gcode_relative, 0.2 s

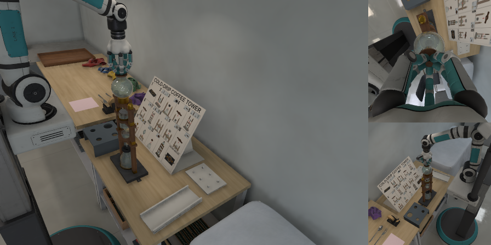R 442 98 587, 0 0 -100, 30 -95 0, 10, tips 0 -14 145, 13 -5 145, 8 10 145, -8 10 144, -13 -5 145. Base. Camera 20 -925 1012, 52 66 -54, 81 -59 6

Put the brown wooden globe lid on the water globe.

G91 G1 X-0.8 Y0.1 Z-1.5 A0.0 B0.0 C0.0 S8.3
M100 (thumb) 1.0 -11.4 5.6
M100 (index) 13.2 -3.3 8.1
M100 (middle) 5.3 10.0 6.8
M100 (ring) -7.0 11.4 7.8
M100 (little) -15.8 -1.3 9.8
